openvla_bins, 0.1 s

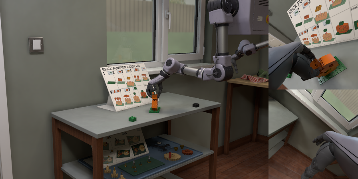R 733 -140 2294, 0 98 18, -64 -14 75, 96, tips 15 -12 123, 26 105 124, 5 106 125, -16 106 122, -40 102 103. L 127 37 1862, 0 98 19, 98 4 -18, 26, tips 15 -26 124, 22 -66 125, 5 -66 125, -12 -43 56, -28 -40 51. Base. Camera 477, 0 -98 -18

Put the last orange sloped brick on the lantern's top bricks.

128 128 128 128 128 128 255 128 128 128 128 128 128 128 128 128 128 128 128 128 128 128 128 129 129 128 128 128 30 128 128 128 128 128 128 128 128 128 128 128 128 128 128 128 128 128 128
